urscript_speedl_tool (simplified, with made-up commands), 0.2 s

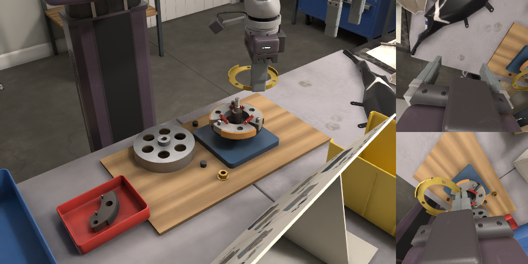R 120 452 763, 1 100 0, 9 0 -100, 3. L 346 404 961, 1 100 0, -73 0 -68, 94. Base. Camera 596, -1 60 80, 100 2 0

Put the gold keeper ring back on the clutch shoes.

right: speedl(in_tool([-0.111, 0.159, 0.004, 0.00, 0.00, 0.00]), a=5)
right: rq_move(254)
left: speedl(in_tool([0.000, 0.000, 0.000, 0.00, 0.00, 0.00]), a=5)
left: rq_move(0)
set_base([0.000, 0.000, 0.00])
